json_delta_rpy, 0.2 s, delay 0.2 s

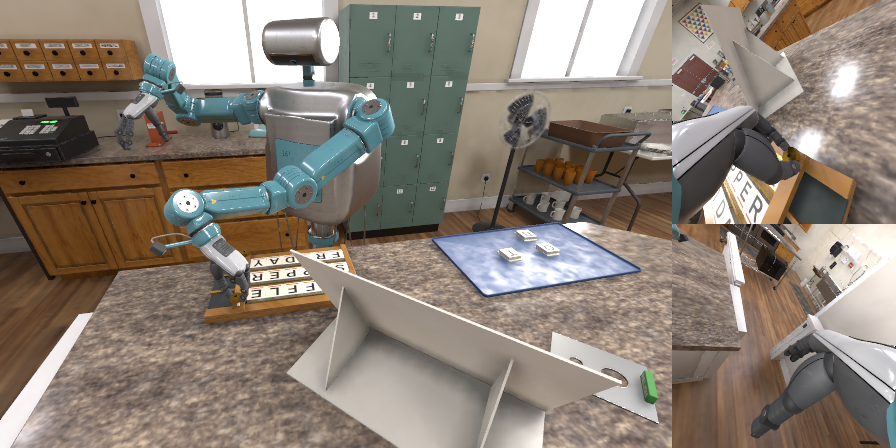R 421 -343 314, 0 0 -100, 100 0 0, 96, tips 15 -12 123, 21 106 124, 4 106 125. L 556 178 67, 0 0 -100, 26 -97 0, 9, tips 16 -30 124, 15 -63 125, 7 -45 63. Base. Camera 864 675 542, -72 -51 -48, -57 82 -1

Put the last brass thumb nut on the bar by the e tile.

{"left": {"position": {"x": 1.1, "y": 0.3, "z": 0.3}, "grip": 0.00, "index": {"index_x": 0.6, "index_y": 1.0, "index_z": -0.3}}}
